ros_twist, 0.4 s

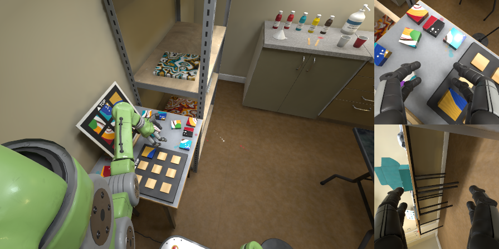R -14 -261 740, -90 -26 -36, 35 10 -93, 126, tips 18 -74 147, 18 74 147, -18 74 147, -18 -74 147. L 532 337 928, 33 -36 -87, -74 -67 0, 65, tips 18 41 147, 18 -40 147, -18 -41 146, -18 41 146. Base. Head 20 51. Camera 103 28 1651, 59 22 -78, 35 -94 0

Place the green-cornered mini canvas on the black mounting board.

right_twist: {linear: {x: 0.000, y: 0.000, z: 0.000}, angular: {x: 0.00, y: 0.00, z: 0.00}}
right_gripper: {position: 0.126}
right_thumb: {thumb_x: 0.000, thumb_y: 0.000, thumb_z: 0.000}
right_index: {index_x: 0.000, index_y: 0.000, index_z: 0.000}
right_middle: {middle_x: 0.000, middle_y: 0.000, middle_z: 0.000}
right_ring: {ring_x: 0.000, ring_y: 0.000, ring_z: 0.000}
left_twist: {linear: {x: 0.172, y: -0.025, z: 0.002}, angular: {x: -0.05, y: -0.08, z: 1.37}}
left_gripper: {position: 0.065}
left_thumb: {thumb_x: 0.000, thumb_y: 0.000, thumb_z: 0.000}
left_index: {index_x: 0.000, index_y: 0.000, index_z: 0.000}
left_middle: {middle_x: 0.000, middle_y: 0.000, middle_z: 0.000}
left_ring: {ring_x: 0.000, ring_y: 0.000, ring_z: 0.000}
cmd_vel: {linear: {x: 0.000, y: 0.000}, angular: {z: 0.000}}
head: {pan: 0.00, tilt: 0.00}
